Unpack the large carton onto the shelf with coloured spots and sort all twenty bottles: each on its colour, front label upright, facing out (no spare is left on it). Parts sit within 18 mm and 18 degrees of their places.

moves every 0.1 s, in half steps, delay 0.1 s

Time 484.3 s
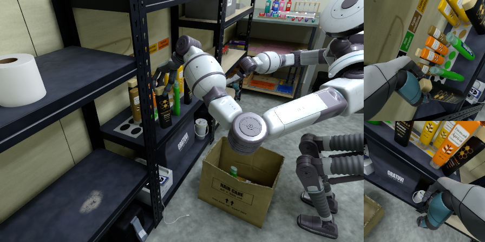C533 R583687612513599494413515547051t521522653i530594655m506594654e703634653 L472623503471590468569496427032t522469653i530418654m505417654e553614407

L371524508502470510500
L372522525507474514500
L375522538509478515500e480496592
L387520545509482515500t501473492m501507498e482492592
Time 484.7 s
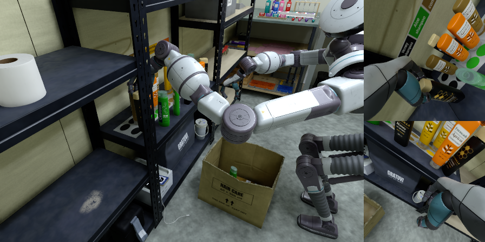C533 R583687612513599494413515547051t521522653i530594655m506594654e703634653 L445628504473590465582503444032t522469653i530418654m505417654e549614421

L401516549509486515500e487490592
L422514545508490512500e492494579
L439510537506494511500e494492565
L458506528505496509500e498494545
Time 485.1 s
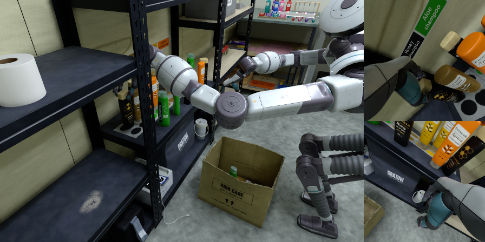C533 R583688612513599494413515547051t521522653i530594655m506594654e703634653 L426632513471590467587511453032t521469653i530418654m506416654e546612440

L472504520503498508500
hold
L497498507
hold
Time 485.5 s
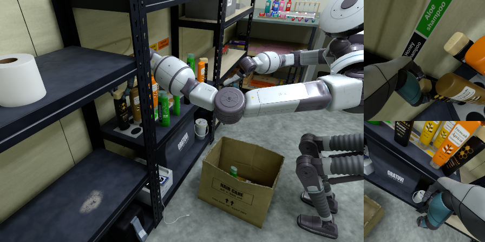C533 R583688612513599494413515547051t521522653i530594655m506594654e703634653 L420633516468589468588515455032t521469653i530418654m506416654e545611447

hold
hold
L502498501
L502500501
L501506503498500499500
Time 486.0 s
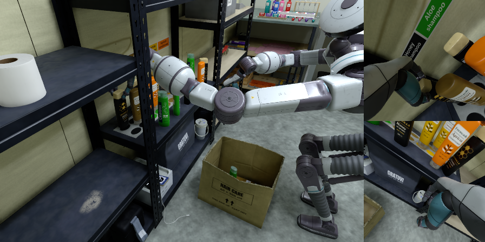C533 R583687612513599494413515547051t521522653i530594655m506594654e703634653 L420633516468589468588516454032t521469653i530418654m506416654e545611447

L500512504
L500512504498500499500
L500512500t501480495i500511497m500506498
Lt500494499i500503500m500502500
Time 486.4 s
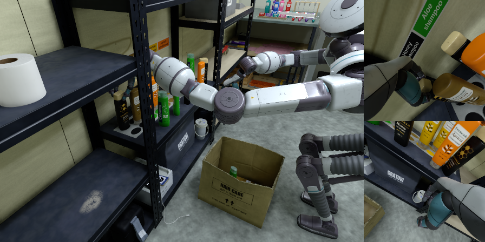C533 R583688612513599494413515547051t521522653i530594655m506594654e703634653 L420635517468589467588515454032t521469653i530418654m506416654e545611448

Lt500501500i500499500m500499500
hold
Lt500501500
Li500499500m500499500
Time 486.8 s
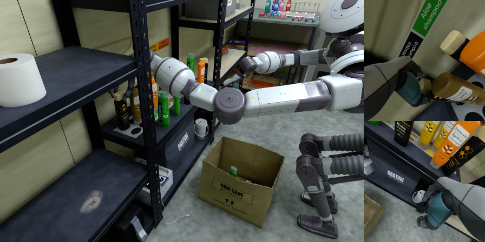C533 R583687612513599494413515547051t521522653i530594655m506594654e703634653 L420636516468589467588515454036t521471654i530416654m506415654e545612448

Lt500503500i500497500m500497500
Lt500504500i500495500m500495500
Lt500503500i500495500
Lt500501500i500497500
L500496500m500499500
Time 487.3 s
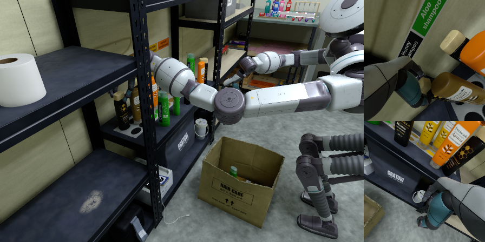C533 R583687612513599494413515547051t521522653i530594655m506594654e703634653 L420636516468589467588515454044t521475654i530411654m506410654e545612448

L500478500t500502500i500498500m500498500
L500462500
L502452501
L508458506501500498500i500499500m500499500
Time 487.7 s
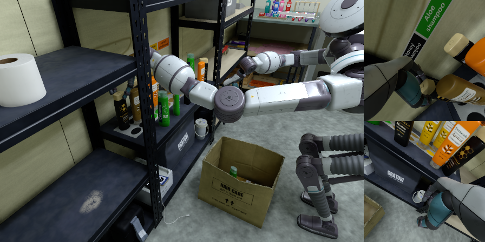C533 R583687612513599494413515547051t521522653i530594655m506594654e703634653 L420631516468589467588515454047t521476654i530408654m506408654e545610448

L531468524t500501500i500499500m500499500
L554476543503500497500i500499500m500499500
L573484558503500497500t500502500i500498500m500499500e501510492
L584490564506500496500m500499500e502512494
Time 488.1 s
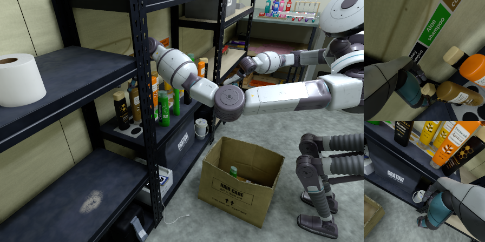C533 R583688612513599494413515547051t521522653i530594655m506594654e703634653 L428624522469590469588515454049t521477654i530407655m506407654e545609449

L595496573506500496500m500498500e504518502
L601496578507500494500m500499500e504520511
L604498582507500494500e504520517
L605498580507500494500
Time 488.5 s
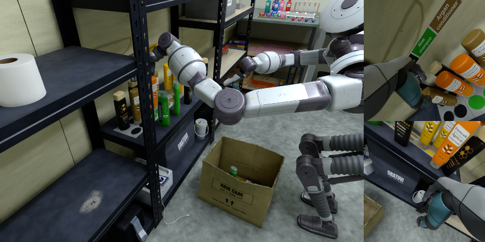C533 R583688612513599494413515547051t521522653i530594655m506594654e703634653 L448623538471592473588515455052t521478654i530406655m506405655e545612448

L605500580506502496500
L605498580508502497500
L603498579508500497500e507516535
L602500576506500496500e507512540
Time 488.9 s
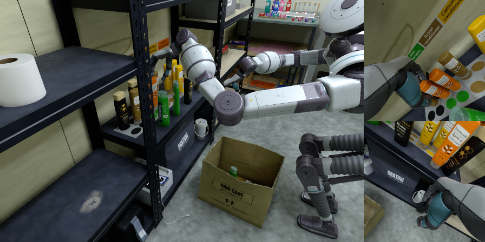C533 R583687612513599494413515547051t521522653i530594655m506594654e703634653 L469623554472594479588516455052t521478654i530406655m506405655e546617453

L600500576506500496500e507512544
L600500576508500497500e509516550
L602500576508502497500e510514552
L600498576506502496500e513512556
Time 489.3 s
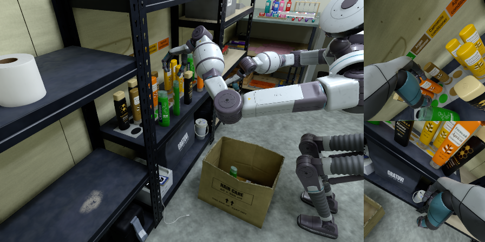C533 R583687612513599494413515547051t521522653i530594655m506594654e703634653 L490623570473595484588517456052t521478654i530406655m506405655e548620461

L587500566505502498500e512510553
L570500554505500498500e512508544
L548502536
L528498521503500499500
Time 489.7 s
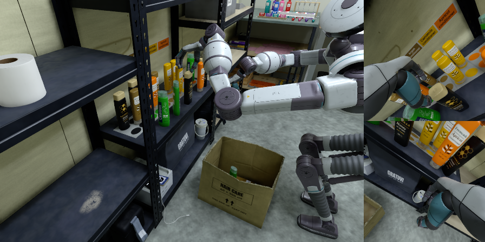C533 R583687612513599494413515547051t521522653i530594655m506594654e703634653 L507623583474596488588518455052t521478654i530406655m506405655e550623472

L512500507
hold
hold
L500502500
L500522500
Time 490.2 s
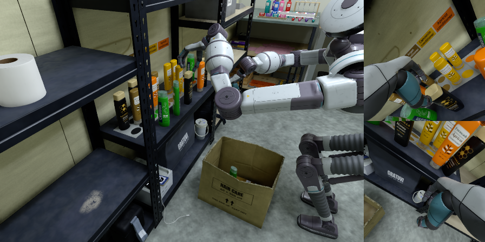C533 R583687612513599494413515547051t521522653i530594655m506594654e703634653 L510623585475596489588518456052t521478654i530406655m506405655e551623474

L500542500500498500500
L500550500
L500544500t500497500i500502500m500502500
L500534500t500499500i500501500m500501500
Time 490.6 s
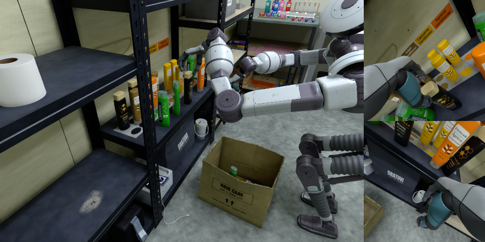C533 R583687612513599494413515547051t521522653i530594655m506594654e703634653 L510630585475596489588518456052t521478654i530406655m506405655e552627473

L500526500t501492499i499505500m500502500e501508494
Lt500498500i500501500
L500506500t500495500i500504500m500505500
L500500500t500495500i500506500m500508500
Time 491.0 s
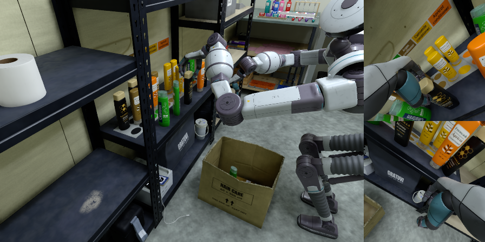C533 R583687612513599494413515547051t521522653i530594655m506594654e703634653 L510635585475596489588518456044t522473653i530409655m506407655e553629472

Lt500496500i500509500m500510500
Lt500496500i500505500m500505500
Lt500497499m500501499
Lt501483496i500508498m500503498
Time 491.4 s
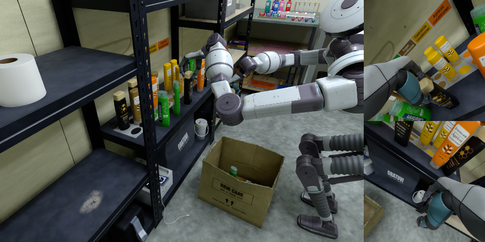C533 R583687612513599494413515547051t521522653i530594655m506594654e703634653 L510635585475596489588518456035t521470654i530415655m506415655e553630472

Lt503471491i499517495m500508497
Lt503466489i499521493m500511496
L500496500
L498486499t503467489i500523493m501512496
L494476498
